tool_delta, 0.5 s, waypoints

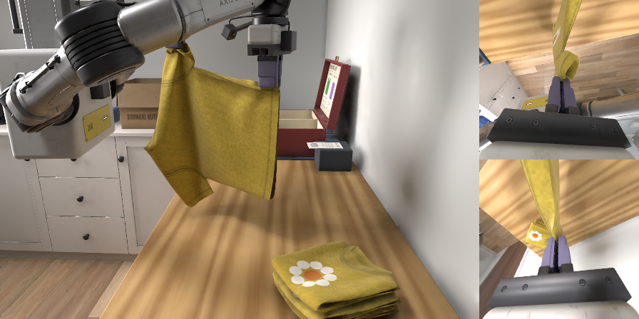R 58 78 745, 0 100 0, 45 0 89, 4. L -140 3 849, 0 100 0, -45 0 -89, 3. Base. Camera 427, 0 31 95, 100 1 0

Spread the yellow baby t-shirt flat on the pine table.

R502505500500500490496 L498516500500500490497 B500500500
